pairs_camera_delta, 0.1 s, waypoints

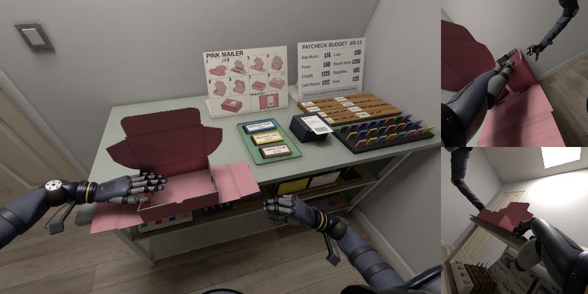R 162 215 597, -88 10 47, -38 -72 -57, 52, tips 15 13 124, 24 80 126, 7 80 125, -10 40 66, -21 39 59. L -246 180 573, 50 56 66, -82 55 16, 29, tips 55 -104 74, 27 -143 97, 5 -154 102, -18 -145 97, -40 -122 86. Base. Head -12 45. Camera 1330, 0 -71 -70

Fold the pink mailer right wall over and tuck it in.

R: position x=+2 y=+13 z=+40 rotation rx=+2.2 ry=-1.8 rz=+10.3 grip=+1 thumb thumb_x=+0 thumb_y=+1 thumb_z=+0 index index_x=+0 index_y=+0 index_z=+0 middle middle_x=+0 middle_y=+0 middle_z=+0 ring ring_x=+0 ring_y=+0 ring_z=+0 little little_x=+0 little_y=-1 little_z=-1 | L: position x=-1 y=+19 z=+14 rotation rx=-1.1 ry=-0.9 rz=+1.7 grip=+7 thumb thumb_x=+1 thumb_y=+7 thumb_z=+10 index index_x=+0 index_y=+0 index_z=+1 middle middle_x=+0 middle_y=+1 middle_z=+0 ring ring_x=+0 ring_y=+0 ring_z=+0 little little_x=+0 little_y=+4 little_z=+4 | base forward=+0 left=+0 turn_left=+0.0 | head pan=+0.2 tilt=+0.2
